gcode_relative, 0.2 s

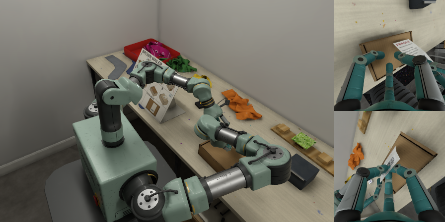R 542 -27 169, 67 4 -74, -74 -4 -67, 0, tips 0 -11 145, 6 1 146, -4 0 146. L 583 60 143, 23 -53 -82, 32 -75 58, 26, tips 0 21 147, 18 -10 146, -18 -10 147. Base. Camera -115 -545 984, 41 65 -63, 86 -51 3

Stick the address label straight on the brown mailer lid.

T1 G91 G1 X2.6 Y2.2 Z-16.9 A0.0 B0.0 C2.0 S3.6
T2 G91 G1 X0.0 Y0.0 Z0.0 A0.0 B0.0 C0.0 S26.1
